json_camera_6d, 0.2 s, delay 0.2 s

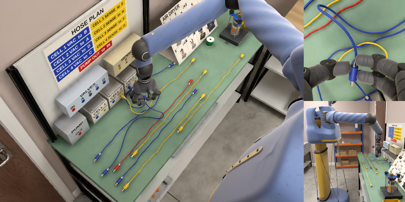R -33 -2 1508, 0 55 84, -96 24 -16, 7, tips 0 -17 158, 15 10 160, -15 15 159. Base. Camera 1319, 0 -56 -83
{"arm": {"position": [-0.033, -0.002, 1.508], "rotation": [0.290, 0.800, -0.526, -0.957, 0.242, -0.159], "gripper": 0.007, "thumb": [0.000, -0.017, 0.158], "index": [0.015, 0.010, 0.160], "middle": [-0.015, 0.015, 0.159]}, "base": [0.000, 0.000, 0.000]}

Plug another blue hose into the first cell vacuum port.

{"arm": {"position": [-0.121, 0.059, 1.468], "rotation": [0.643, 0.640, -0.420, -0.766, 0.535, -0.356], "gripper": 0.000, "thumb": [0.000, -0.013, 0.156], "index": [0.015, 0.007, 0.158], "middle": [-0.015, 0.010, 0.158]}, "base": [0.000, 0.000, 0.000]}
